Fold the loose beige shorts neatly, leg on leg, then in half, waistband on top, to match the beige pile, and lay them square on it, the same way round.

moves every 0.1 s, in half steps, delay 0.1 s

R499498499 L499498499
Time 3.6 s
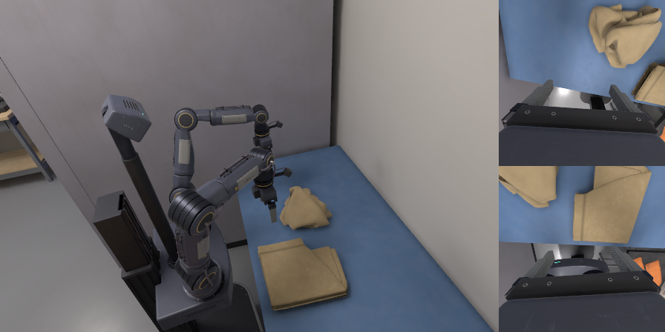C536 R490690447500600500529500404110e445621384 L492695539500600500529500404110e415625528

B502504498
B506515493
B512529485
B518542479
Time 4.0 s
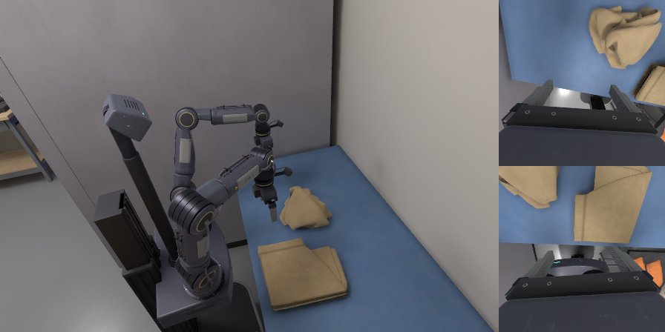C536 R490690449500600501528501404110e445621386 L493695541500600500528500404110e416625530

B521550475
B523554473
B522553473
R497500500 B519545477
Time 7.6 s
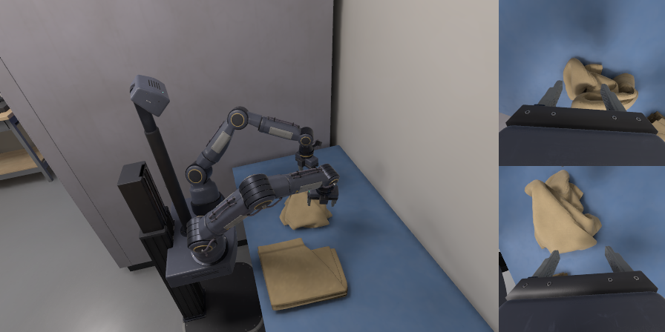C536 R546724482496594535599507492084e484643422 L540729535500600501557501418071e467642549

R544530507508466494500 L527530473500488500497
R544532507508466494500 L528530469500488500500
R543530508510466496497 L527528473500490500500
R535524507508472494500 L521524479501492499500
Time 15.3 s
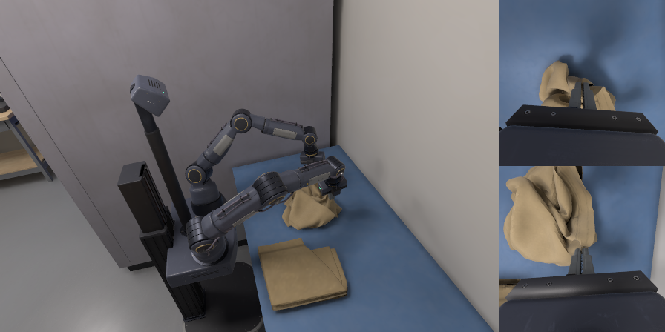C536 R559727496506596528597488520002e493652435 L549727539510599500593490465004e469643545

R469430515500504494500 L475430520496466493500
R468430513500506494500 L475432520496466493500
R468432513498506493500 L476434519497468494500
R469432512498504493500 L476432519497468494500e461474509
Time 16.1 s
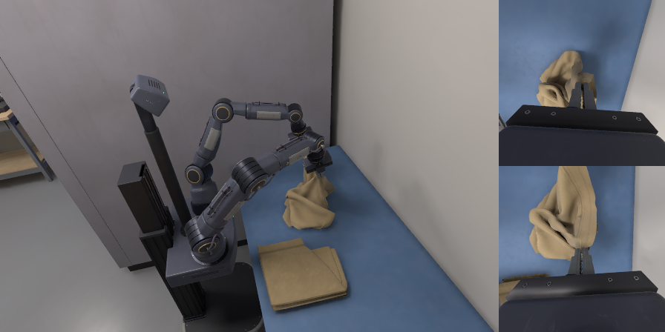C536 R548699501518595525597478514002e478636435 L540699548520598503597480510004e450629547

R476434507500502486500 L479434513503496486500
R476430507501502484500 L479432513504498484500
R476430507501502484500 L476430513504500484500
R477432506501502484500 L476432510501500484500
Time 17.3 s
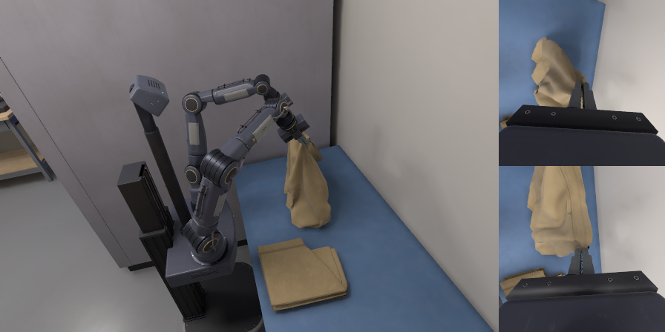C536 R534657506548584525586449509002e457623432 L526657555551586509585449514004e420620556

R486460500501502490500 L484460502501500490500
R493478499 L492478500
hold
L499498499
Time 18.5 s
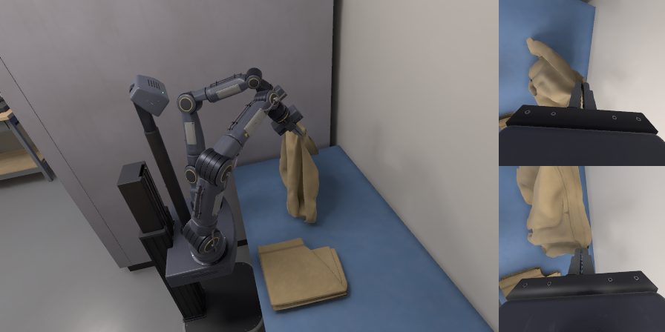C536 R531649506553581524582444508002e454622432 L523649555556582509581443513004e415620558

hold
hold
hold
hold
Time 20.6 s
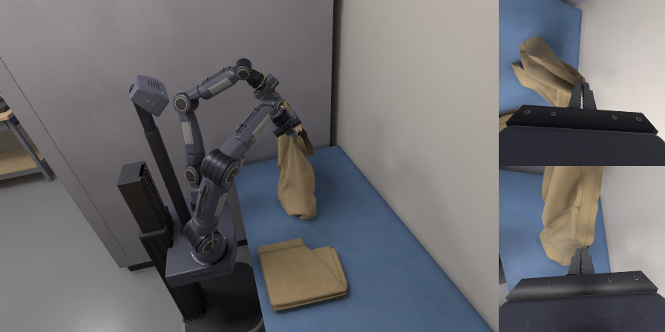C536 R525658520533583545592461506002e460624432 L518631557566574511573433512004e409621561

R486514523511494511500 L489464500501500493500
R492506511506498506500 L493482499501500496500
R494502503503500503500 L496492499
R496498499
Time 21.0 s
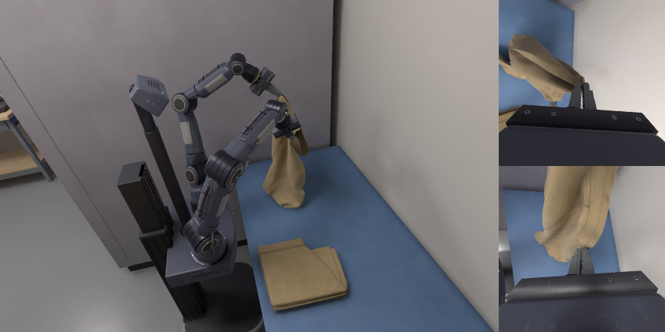C536 R523661525525582552594467507002e461625432 L517625557569571511570430511004e408621562

hold
R499498499
R499500499500500500528
hold
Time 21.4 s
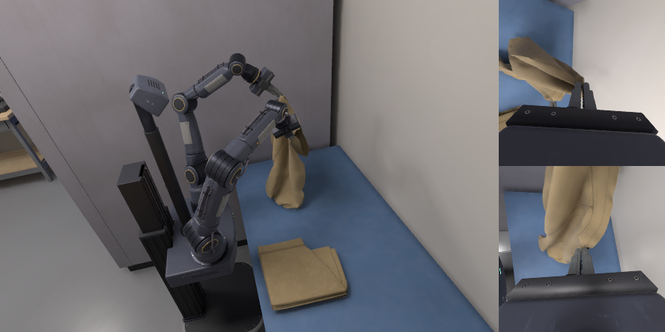C536 R522661525525582552594467507002e461625432 L516625557570571512570429511004e408621562

hold
hold
hold
hold
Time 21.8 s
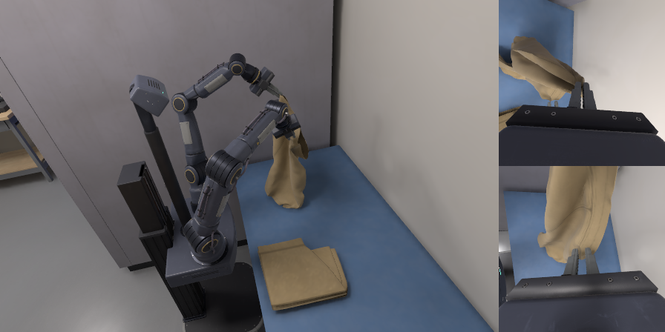C536 R523661525525582552594467507020e461625432 L516625557570571512570429511004e408621562

hold
hold
hold
hold
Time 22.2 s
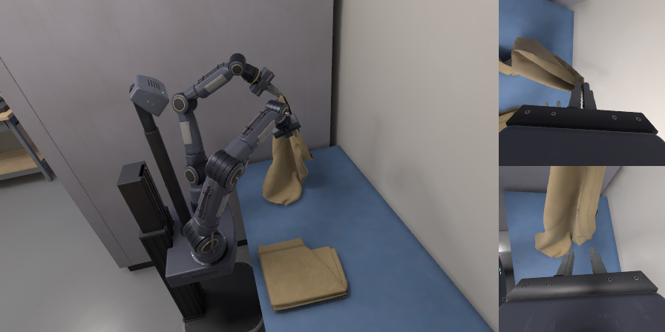C536 R523661525525582552594467507030e461625432 L517625557570571512570429511004e408621562

hold
hold
hold
R499500499
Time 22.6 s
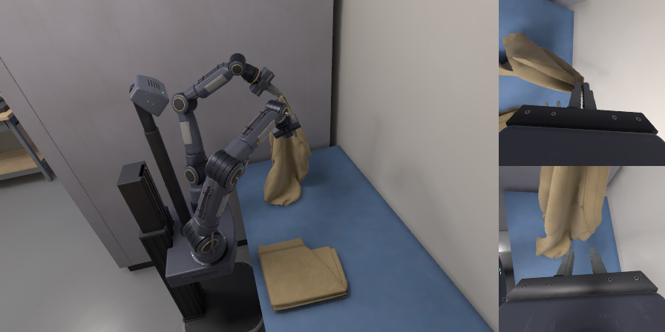C536 R523661525525582552594467507030e461625432 L516625557570571512570429511004e408621562

hold
hold
R499498499
hold
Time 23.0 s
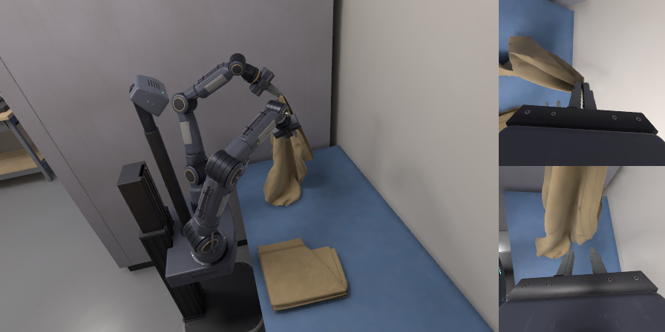C536 R523661525525582552594467507030e461625432 L517625557570571512570429511004e408621562

hold
R490498479504498504510
R484498456510496510529
R479496430517492517500
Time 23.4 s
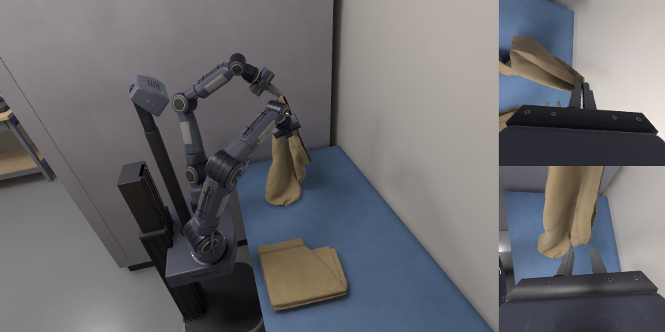C536 R522661524524582553594468507030e461625431 L517625557570571512570429511004e408621562

R476496418520490522534
R486498420520490522500
R499502429517492520510
R510516435514492517500
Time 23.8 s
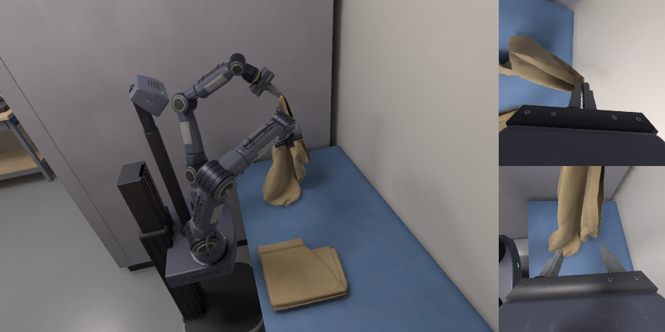C536 R518661508510576564598480509073e456625418 L516625557570571512570429511004e408621562

R515534439510494515505
R518552442510494515500
R518568447509494514505
R523584453509494514500
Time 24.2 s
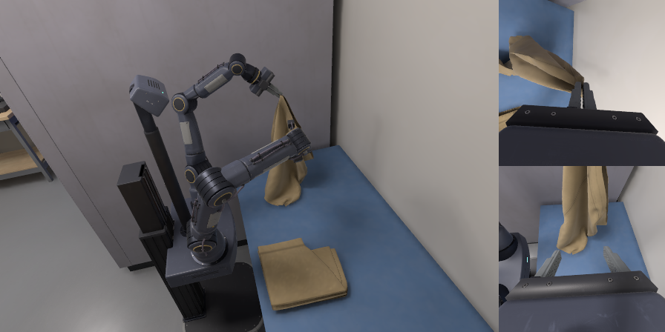C536 R522669494497570572599491513087e457628411 L517625557570571512570429511004e408621562

R525594460509494514503
R522584469506496511500
R517562480504498507500
R507534490
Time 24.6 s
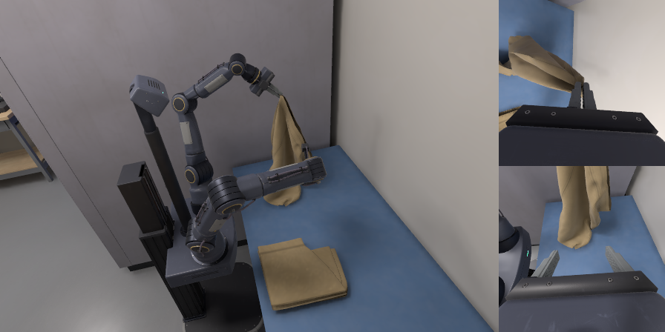C536 R527685487489565575599499516090e464632409 L517625557570571512570429511004e408621562

hold
R497498500
hold
hold
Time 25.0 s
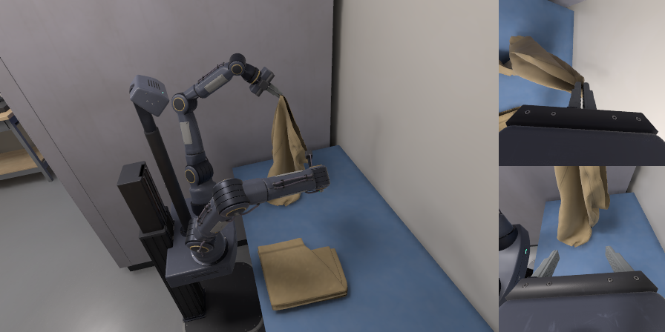C536 R528690486488564576599500516090e466634408 L516625557570571512570429511004e408621562

hold
hold
hold
hold
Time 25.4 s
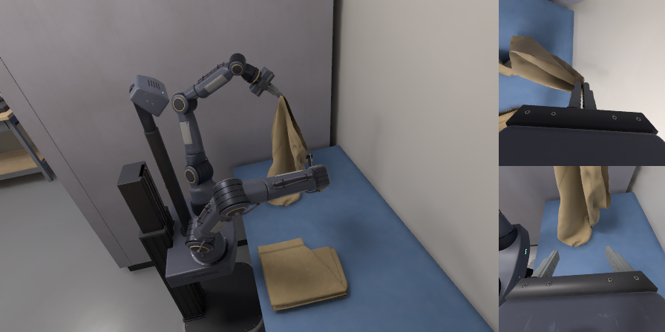C536 R528690486488564576599500516090e466634408 L517625557570571512570429511004e408621562

hold
hold
hold
hold
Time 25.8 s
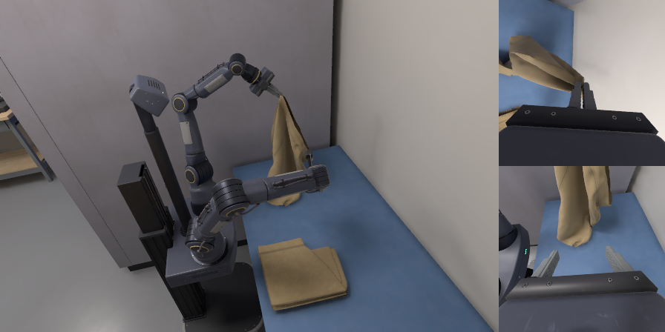C536 R528690486488564576599500516090e466634408 L517625557570571512570429511004e408621562

hold
hold
hold
hold
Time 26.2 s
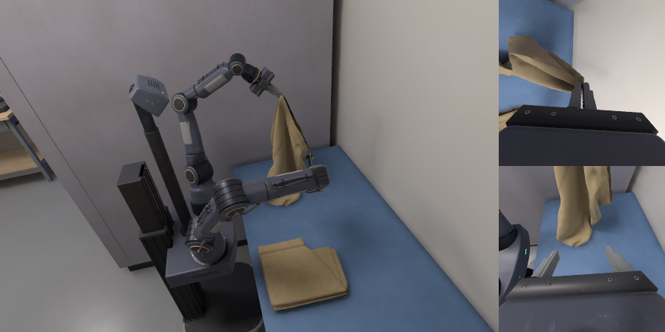C536 R528690486488564576599500516090e466634408 L517625557570571512570429511004e408621562

hold
hold
hold
hold
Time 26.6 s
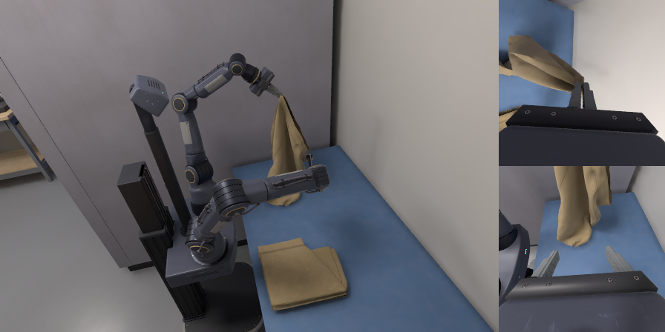C536 R528690486488564576599500516090e466634408 L517625557570571512570429511004e408621562

hold
hold
hold
hold
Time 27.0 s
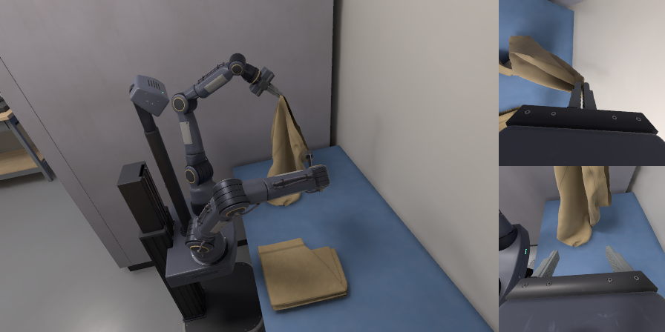C536 R528690486488564576599500516090e466634408 L517625557570571512570429511004e408621562

hold
hold
hold
hold
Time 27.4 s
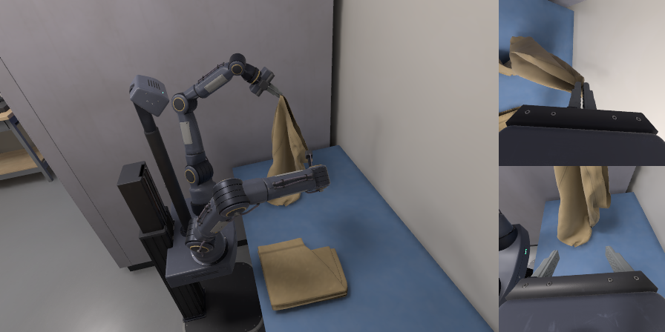C536 R528690486488564576599500516090e466634408 L517625557570571512570429511004e408621562

hold
hold
hold
hold
hold
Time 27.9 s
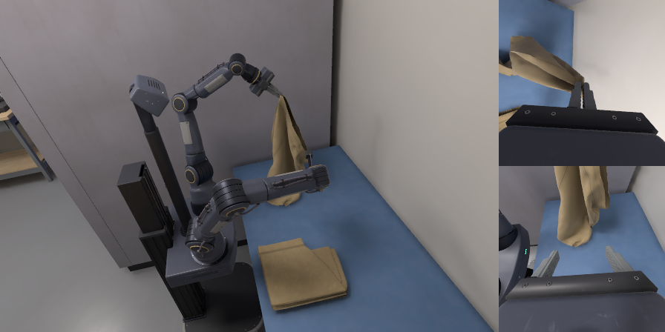C536 R528690486488564576599500516090e466634408 L517625557570571512570429511004e408621562

hold
hold
hold
hold
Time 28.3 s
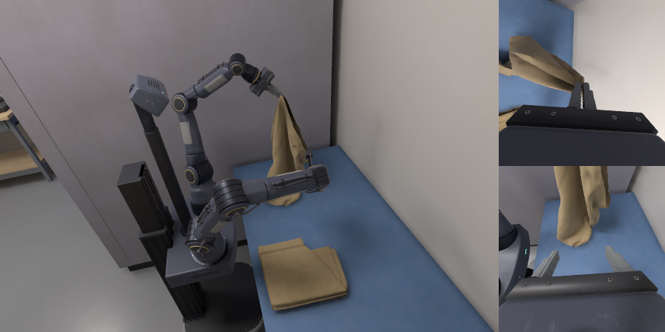C536 R528690486488564576599500516090e466634408 L517625557570571512570429511004e408621562

hold
hold
hold
hold
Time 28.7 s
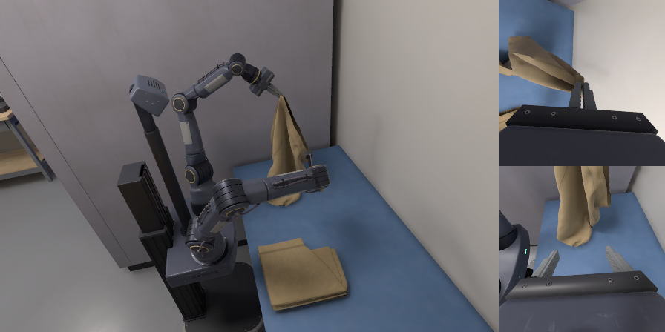C536 R528690486488564576599500516090e466634408 L517625557570571512570429511004e408621562

hold
hold
hold
hold
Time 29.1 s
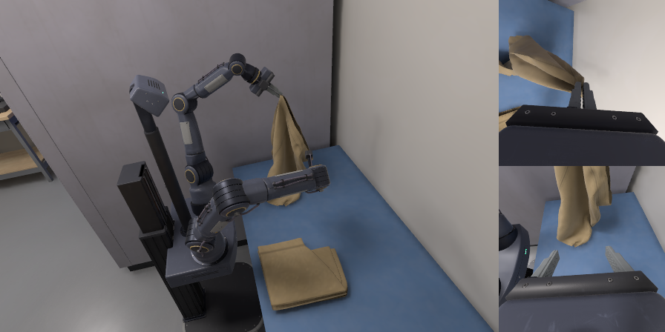C536 R528690486488564576599500516090e466634408 L517625557570571512570429511004e408621562

hold
hold
hold
hold
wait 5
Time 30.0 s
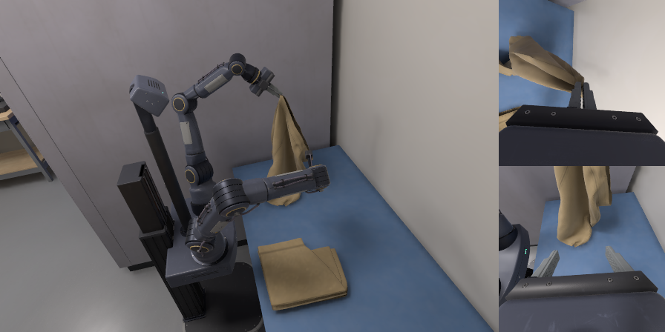C536 R528690486488564576599500516090e466634408 L517625557570571512570429511004e408621562

hold
hold
hold
hold
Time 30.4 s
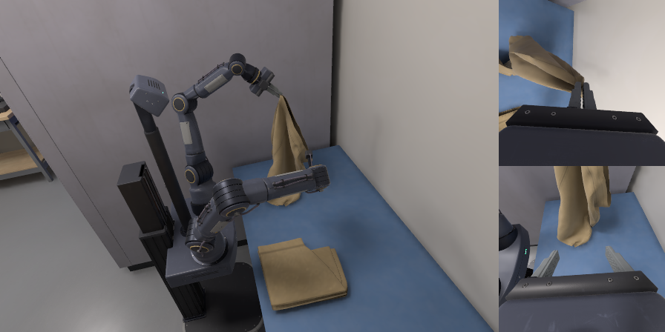C536 R528690486488564576599500516090e466634408 L517625557570571512570429511004e408621562

hold
hold
hold
hold
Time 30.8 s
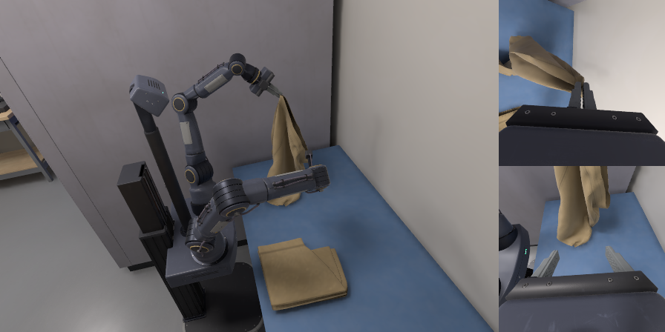C536 R528690486488564576599500516090e466634408 L517625557570571512570429511004e408621562

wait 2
R497500500503500500500 L496496499501504499500
R494504500506500500500 L497496497501512499500
R490506502506500500500 L497496494503520497500
R489506503508500500500 L497496494504524496500
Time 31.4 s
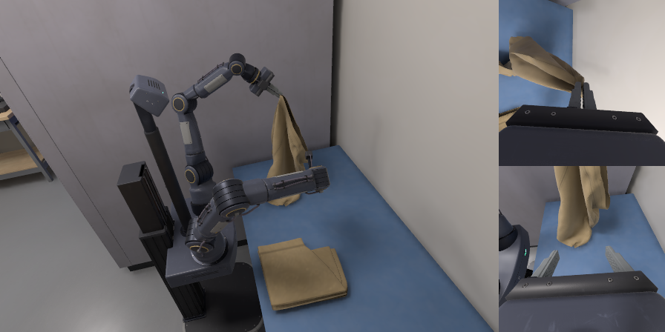C536 R528690486488563577599500516090e466634407 L516625556570571510570429508004e407621562

R489506503510500498500 L497496494506528494500
R487508502508502500500 L497498494504528496500
R489508503508502500500 L496498493504528496500
R489508503511502500500 L496498493504528496500
